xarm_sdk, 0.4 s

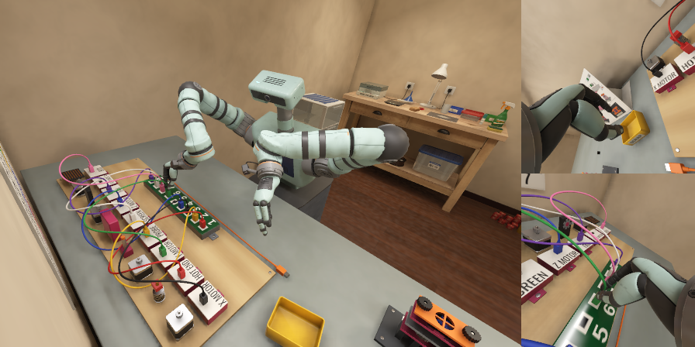R 597 -125 78, 31 0 -95, 1 -100 0, 0, tips 13 31 104, 14 46 106, 5 36 60. L 576 292 180, 9 42 -90, -87 -41 -28, 17, tips 13 -18 104, 13 -60 105, 5 -36 62. Base. Camera 917 521 565, -68 -53 -51, -67 74 12
right.set_servo_cartesian([597.3, -124.8, 77.9, -179.9, -18.1, 0.3])
right.set_gripper_position(0)
right.move_thumb(13.1, 31.3, 104.5)
right.move_index(14.0, 46.4, 106.0)
right.move_middle(5.0, 36.3, 60.4)
left.set_servo_cartesian([576.1, 291.7, 180.2, -162.8, 19.2, -59.2])
left.set_gripper_position(182)
left.move_thumb(12.6, -18.3, 104.4)
left.move_index(12.6, -60.1, 105.5)
left.move_middle(5.2, -36.4, 62.0)
base.move(0.0, 0.0, 0.0)

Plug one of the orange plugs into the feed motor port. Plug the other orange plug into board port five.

right.set_servo_cartesian([597.3, -124.5, 77.3, -179.9, -18.0, 0.3])
right.set_gripper_position(188)
right.move_thumb(13.1, 18.0, 104.5)
right.move_index(12.8, 60.4, 105.0)
right.move_middle(5.0, 36.4, 62.2)
left.set_servo_cartesian([576.5, 291.8, 179.6, -162.8, 19.2, -59.2])
left.move_thumb(12.7, -19.0, 104.3)
left.move_index(12.5, -60.2, 105.5)
left.move_middle(5.2, -36.4, 61.8)
base.move(-0.1, 0.0, 0.0)
